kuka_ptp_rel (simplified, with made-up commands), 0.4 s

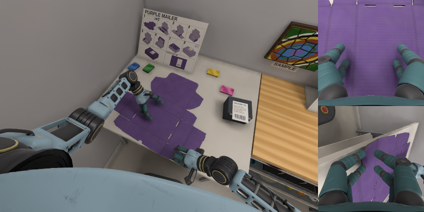R joints -8 46 -52 120 38 -34 -25, 265 -30 863, 21 68 -70, 21 67 71, 15, tips 19 -17 132, 19 14 131, -19 14 131, -19 -19 133. L joints 31 13 -19 51 60 -89 -16, 478 129 848, -20 -60 -77, -95 31 0, 100, tips 19 58 131, 19 -58 131, -19 -56 131, -19 57 131. Torso joints 829. Base. Head 13 59. Camera 113 12 1514, 51 12 -85, 23 -97 0

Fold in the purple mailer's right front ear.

R: PTP_REL {A1 0.88, A2 -2.57, A3 0.95, A4 3.78, A5 -2.36, A6 -4.75, A7 3.29}
R: GRIP(11.2)
R: SET_thumb({thumb_x 0.0, thumb_y 0.6, thumb_z 0.1})
R: SET_ring({ring_x 0.0, ring_y 5.1, ring_z -2.0})
L: PTP_REL {A1 -0.10, A2 -0.04, A3 -0.06, A4 0.28, A5 -0.08, A6 0.01, A7 0.24}
L: GRIP(99.9)
L: SET_middle({middle_x 0.0, middle_y -1.4, middle_z 0.2})
L: SET_ring({ring_x 0.0, ring_y 1.2, ring_z 0.0})
